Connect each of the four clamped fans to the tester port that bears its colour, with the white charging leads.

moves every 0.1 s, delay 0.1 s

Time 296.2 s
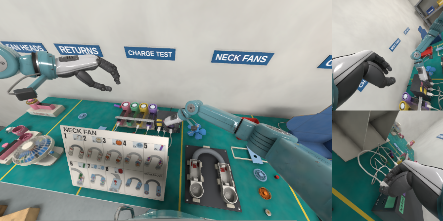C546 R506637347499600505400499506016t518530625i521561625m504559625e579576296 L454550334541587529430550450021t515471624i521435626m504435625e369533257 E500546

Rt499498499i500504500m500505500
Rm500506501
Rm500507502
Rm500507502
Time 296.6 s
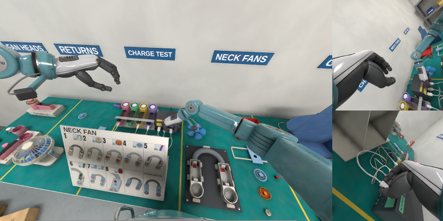C546 R506637347499600505400499506020t518528624i521564625m505561624e579576296 L454550334541587529430550450021t515471624i521435626m504435625e369533257 E500546

Rm500508502
hold
Rm500508503
Rm500509503
R499502497500499500500
R499503494500498501500m499509503
R499503494m499509503
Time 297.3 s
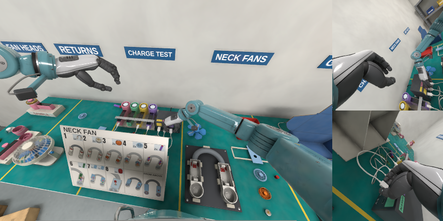C546 R506637346499600505400498505021t518528624i521564625m504563624e580577296 L454550334541587529430550450021t515471624i521435626m504435625e369533257 E500546

hold
R499503498m500508503
L499500500
Rt498499501m500506503
Rt498503501i500496501m500497501
Rm500496500
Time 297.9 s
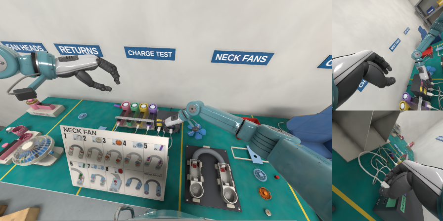C546 R506637346498600505400498505023t517527624i521564625m504564625e581577295 L453550334541587529430550450021t515471624i521435626m504435625e369533257 E500546

Rt499505500i500495500m500495500
Rt499506500i500493500m500495500
Rt499501499i500493499m500501500
Rt500504499i500497499m500499499
